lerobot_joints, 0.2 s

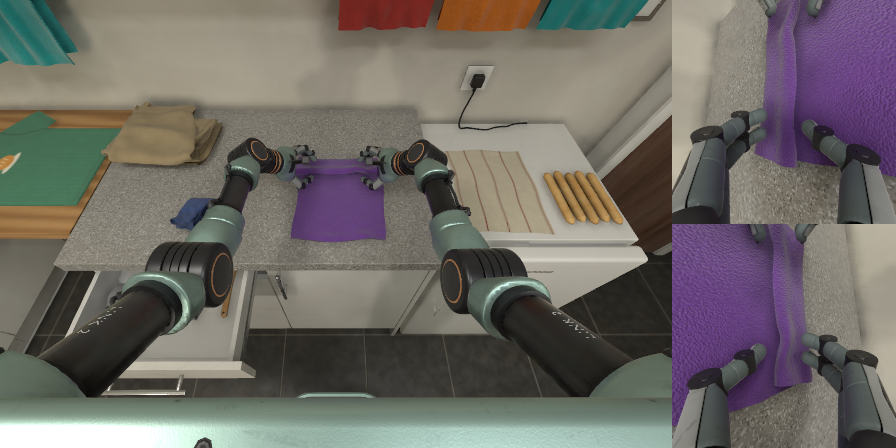R joints 41 -4 44 34 -52 -22, 743 -84 190, 54 50 -68, 79 0 62, 38, tips 0 -28 145, 12 27 147, -12 27 147. L joints 43 -4 41 34 -51 -23, 747 76 191, 53 -51 -68, -79 0 -61, 38, tips 0 28 145, 12 -26 147, -12 -27 146. Torso joints 840. Base. Head 0 56. Camera 126 0 829, 55 0 -83, 0 -100 0
{"right_j1.pos": 41.0, "right_j2.pos": -3.7, "right_j3.pos": 44.2, "right_j4.pos": 34.1, "right_j5.pos": -52.0, "right_j6.pos": -22.1, "right_grip.pos": 30, "right_thumb_x.pos": 0.0, "right_thumb_y.pos": -28.5, "right_thumb_z.pos": 145.4, "right_index_x.pos": 11.5, "right_index_y.pos": 26.6, "right_index_z.pos": 146.8, "right_middle_x.pos": -11.5, "right_middle_y.pos": 27.4, "right_middle_z.pos": 147.0, "left_j1.pos": 42.9, "left_j2.pos": -4.3, "left_j3.pos": 41.0, "left_j4.pos": 34.5, "left_j5.pos": -51.1, "left_j6.pos": -23.1, "left_grip.pos": 30, "left_thumb_x.pos": 0.0, "left_thumb_y.pos": 28.4, "left_thumb_z.pos": 145.2, "left_index_x.pos": 11.5, "left_index_y.pos": -26.3, "left_index_z.pos": 146.9, "left_middle_x.pos": -11.5, "left_middle_y.pos": -27.5, "left_middle_z.pos": 146.5, "t1.pos": 840.3, "forward.pos": 0.0, "left.pos": 0.0, "turn_left.pos": 0.0, "pan.pos": 0.0, "tilt.pos": 56.1}

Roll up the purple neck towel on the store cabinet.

{"right_j1.pos": 41.8, "right_j2.pos": -3.7, "right_j3.pos": 44.9, "right_j4.pos": 32.5, "right_j5.pos": -55.3, "right_j6.pos": -19.2, "right_grip.pos": 30, "right_thumb_x.pos": 0.0, "right_thumb_y.pos": -28.2, "right_thumb_z.pos": 145.3, "right_index_x.pos": 11.5, "right_index_y.pos": 26.9, "right_index_z.pos": 146.7, "right_middle_x.pos": -11.5, "right_middle_y.pos": 27.2, "right_middle_z.pos": 147.1, "left_j1.pos": 43.4, "left_j2.pos": -4.3, "left_j3.pos": 41.9, "left_j4.pos": 33.0, "left_j5.pos": -54.1, "left_j6.pos": -20.4, "left_grip.pos": 30, "left_thumb_x.pos": 0.0, "left_thumb_y.pos": 28.4, "left_thumb_z.pos": 145.0, "left_index_x.pos": 11.5, "left_index_y.pos": -26.7, "left_index_z.pos": 147.0, "left_middle_x.pos": -11.5, "left_middle_y.pos": -27.6, "left_middle_z.pos": 146.4, "t1.pos": 840.3, "forward.pos": 0.1, "left.pos": 0.0, "turn_left.pos": 0.0, "pan.pos": 0.0, "tilt.pos": 56.1}
